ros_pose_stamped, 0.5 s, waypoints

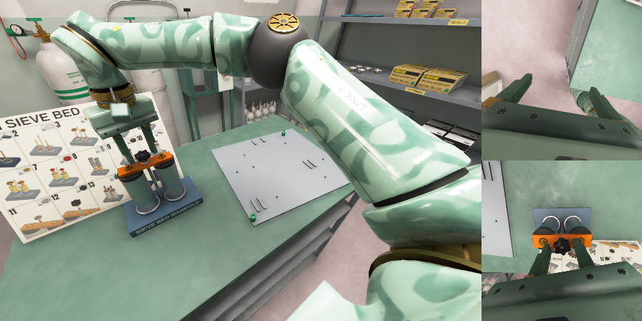R 562 -38 210, 0 0 -100, -22 98 0, 43. L 409 407 232, 0 0 -100, 0 -100 0, 110. Base. Head -34 40. Camera 161 -47 461, 63 -43 -65, -56 -83 0
right_pose: {position: {x: 0.5618, y: -0.0378, z: 0.2095}, orientation: {x: -0.112, y: 0.994, z: -0.001, w: 0.001}}
right_gripper: {position: 0.0430}
left_pose: {position: {x: 0.4092, y: 0.4068, z: 0.2320}, orientation: {x: 1.000, y: 0.001, z: -0.001, w: 0.000}}
left_gripper: {position: 0.1100}
base: {forward: 0.0000, left: 0.0000, turn_left: 0.000}
head: {pan: -0.598, tilt: 0.701}

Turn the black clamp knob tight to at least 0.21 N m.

right_pose: {position: {x: 0.5624, y: -0.0378, z: 0.2098}, orientation: {x: -0.009, y: 1.000, z: -0.001, w: 0.000}}
right_gripper: {position: 0.0000}
left_pose: {position: {x: 0.4093, y: 0.4064, z: 0.2323}, orientation: {x: 1.000, y: 0.000, z: 0.000, w: -0.001}}
base: {forward: 0.0001, left: 0.0001, turn_left: 0.000}
head: {pan: -0.596, tilt: 0.701}
